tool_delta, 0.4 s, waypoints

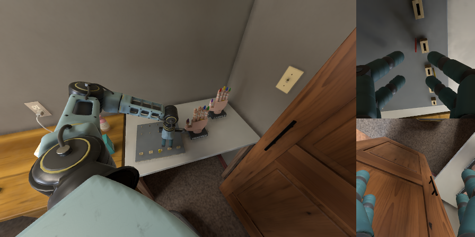R 365 47 67, 0 100 0, -78 0 63, 112, tips 19 -66 131, 19 66 131, -19 66 131, -19 -66 131. L -64 586 382, -14 99 0, -1 0 -100, 28, tips 19 22 131, 19 -22 131, -19 -22 131, -19 22 131. Base. Head 39 46. Camera 651, 0 71 70, 100 0 0

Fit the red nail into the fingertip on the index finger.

R500500500500500500500 L503501513499500495490t500496501i500506500m500504501r500496501 B500500500 E499500
